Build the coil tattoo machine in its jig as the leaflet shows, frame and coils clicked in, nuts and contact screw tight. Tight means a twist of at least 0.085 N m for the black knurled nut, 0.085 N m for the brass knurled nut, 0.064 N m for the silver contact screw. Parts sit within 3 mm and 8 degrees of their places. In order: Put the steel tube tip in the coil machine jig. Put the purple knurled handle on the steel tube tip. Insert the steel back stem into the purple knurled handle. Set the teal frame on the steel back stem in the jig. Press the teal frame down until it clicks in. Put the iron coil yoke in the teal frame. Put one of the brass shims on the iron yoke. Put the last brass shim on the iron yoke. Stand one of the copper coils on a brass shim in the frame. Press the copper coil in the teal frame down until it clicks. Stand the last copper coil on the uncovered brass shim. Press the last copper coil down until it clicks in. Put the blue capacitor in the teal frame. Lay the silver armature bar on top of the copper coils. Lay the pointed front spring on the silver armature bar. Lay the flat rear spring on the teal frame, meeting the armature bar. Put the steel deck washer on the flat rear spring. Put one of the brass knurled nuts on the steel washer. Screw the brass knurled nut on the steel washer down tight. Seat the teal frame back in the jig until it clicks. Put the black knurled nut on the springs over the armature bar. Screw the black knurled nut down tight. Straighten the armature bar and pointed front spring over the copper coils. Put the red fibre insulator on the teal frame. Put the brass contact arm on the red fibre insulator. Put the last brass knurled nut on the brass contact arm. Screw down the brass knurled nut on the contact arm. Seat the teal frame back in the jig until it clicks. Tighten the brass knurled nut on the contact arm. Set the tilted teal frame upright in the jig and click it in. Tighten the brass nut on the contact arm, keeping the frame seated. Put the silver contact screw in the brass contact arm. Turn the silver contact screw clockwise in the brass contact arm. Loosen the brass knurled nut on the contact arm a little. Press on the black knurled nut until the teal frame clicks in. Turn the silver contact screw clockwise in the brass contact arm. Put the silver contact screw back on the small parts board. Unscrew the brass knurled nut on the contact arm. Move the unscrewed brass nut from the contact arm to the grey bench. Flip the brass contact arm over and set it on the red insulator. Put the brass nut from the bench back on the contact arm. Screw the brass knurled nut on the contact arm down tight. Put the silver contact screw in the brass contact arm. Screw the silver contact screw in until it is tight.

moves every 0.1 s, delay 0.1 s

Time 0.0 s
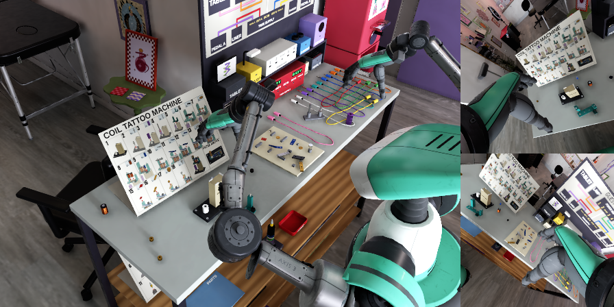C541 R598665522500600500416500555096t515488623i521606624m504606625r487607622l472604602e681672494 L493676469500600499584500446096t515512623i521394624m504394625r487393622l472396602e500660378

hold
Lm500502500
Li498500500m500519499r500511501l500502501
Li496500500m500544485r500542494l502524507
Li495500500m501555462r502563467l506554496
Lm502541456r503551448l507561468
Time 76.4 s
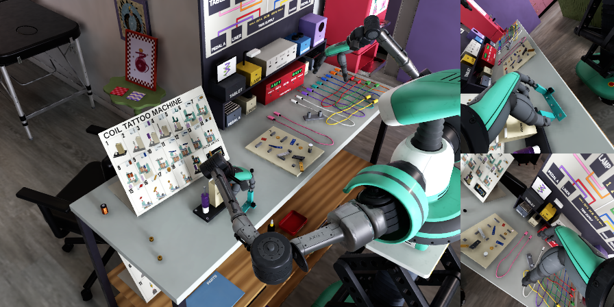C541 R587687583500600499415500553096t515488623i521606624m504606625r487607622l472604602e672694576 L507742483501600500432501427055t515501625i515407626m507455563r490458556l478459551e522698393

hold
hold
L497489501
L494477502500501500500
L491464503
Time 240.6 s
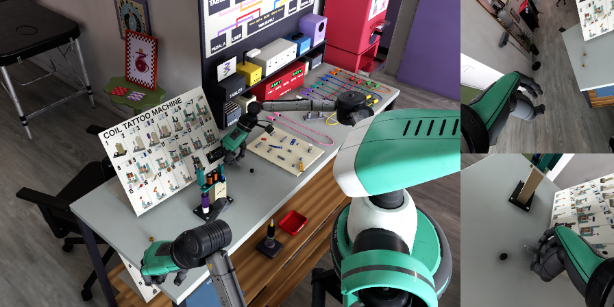C541 R501756539501600500421501439002t518534606i519557608m506545563r490542556l478542551e599694540 L466687372501600499593499463022t515471624i524435625m506435626r490460566l479460559e524689305

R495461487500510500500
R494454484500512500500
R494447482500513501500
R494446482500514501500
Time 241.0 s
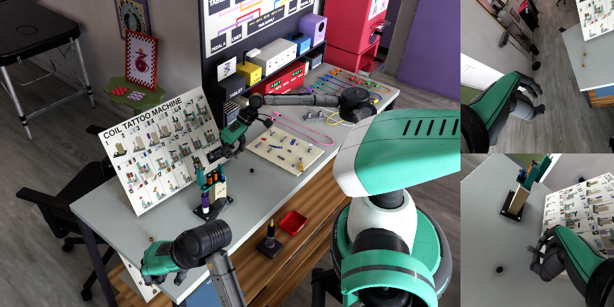C541 R499743534501600499414500449002t518534606i519557608m506545563r490542556l478542551e601690540 L466687372501600499593499463022t515471624i524435625m506435626r490460566l479460559e524689305

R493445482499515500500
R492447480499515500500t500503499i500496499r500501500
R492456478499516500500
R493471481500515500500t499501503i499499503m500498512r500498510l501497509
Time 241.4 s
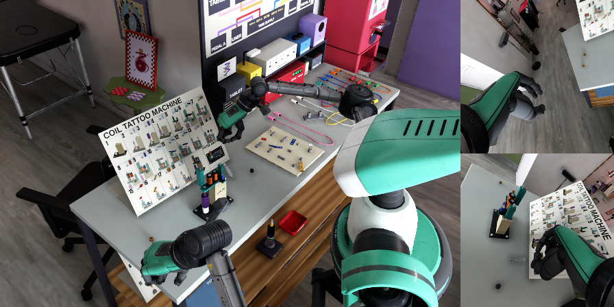C541 R495719526499600499405499470000t518539604i519552605m506545562r490543556l478542551e599689541 L466687372501600499593499463022t515471624i524435625m506435626r490460566l479460559e524689305

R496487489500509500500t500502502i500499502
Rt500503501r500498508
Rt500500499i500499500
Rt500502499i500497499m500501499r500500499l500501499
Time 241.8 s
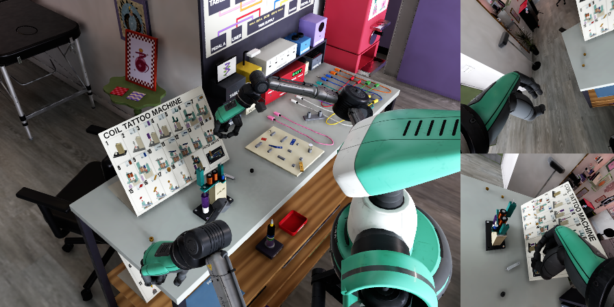C541 R494713522499600499402499481000t518540606i519552608m506543574r490540565l479539559e597690541 L466688372501600499593499463022t515471624i524435625m506435626r490460566l479460559e524689305

R501501500m500500498r500500498
R502508502500496500500t500499500i500501499
R504517505500492500500t500494501i499508499m500500501r500500501
R507527509500488500500t500490502i498513500l500500501
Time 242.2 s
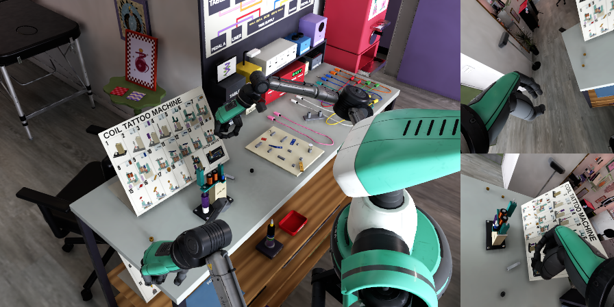C541 R494714522499600499402499479000t518539606i519551608m507543572r490540564l478539558e598689541 L466687372501600499593499463022t515471624i524435625m506435626r490460566l479460559e524689305

R509533510500485500500
R510538511500483500500t500495500r500500501
R510540511501483500500t500498499i500502500
R510541512501482500500
